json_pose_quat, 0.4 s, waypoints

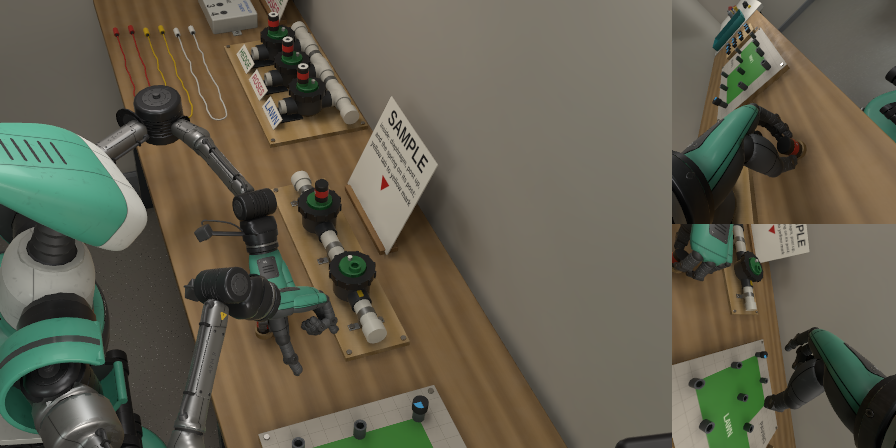R 469 -250 247, 32 -39 -87, 77 64 0, 56, tips 15 -2 124, 15 95 125, 6 43 74, -10 40 66, -21 39 59. L 439 -6 44, -1 1 -100, -5 100 1, 26, tips 15 -23 125, 24 -64 126, 6 -64 125, -10 -40 66, -22 -39 60. Base. Camera 230 -1069 1317, 22 69 -69, 96 -28 3
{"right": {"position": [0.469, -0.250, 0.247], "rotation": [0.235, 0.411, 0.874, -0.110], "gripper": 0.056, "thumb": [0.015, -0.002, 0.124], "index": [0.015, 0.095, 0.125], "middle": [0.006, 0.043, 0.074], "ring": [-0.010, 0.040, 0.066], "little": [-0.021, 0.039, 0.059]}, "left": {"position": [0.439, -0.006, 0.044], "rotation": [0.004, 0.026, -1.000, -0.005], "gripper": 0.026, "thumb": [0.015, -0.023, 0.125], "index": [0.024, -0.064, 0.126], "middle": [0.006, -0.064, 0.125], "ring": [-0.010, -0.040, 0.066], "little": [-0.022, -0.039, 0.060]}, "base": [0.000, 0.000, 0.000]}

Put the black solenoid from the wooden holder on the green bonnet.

{"right": {"gripper": 0.057, "middle": [0.006, 0.044, 0.073]}, "left": {"position": [0.439, -0.007, 0.050], "rotation": [0.004, 0.031, -1.000, -0.005], "gripper": 0.007, "thumb": [0.016, -0.036, 0.122], "index": [0.023, -0.055, 0.123], "middle": [0.006, -0.059, 0.123], "ring": [-0.010, -0.041, 0.066], "little": [-0.021, -0.039, 0.059]}}
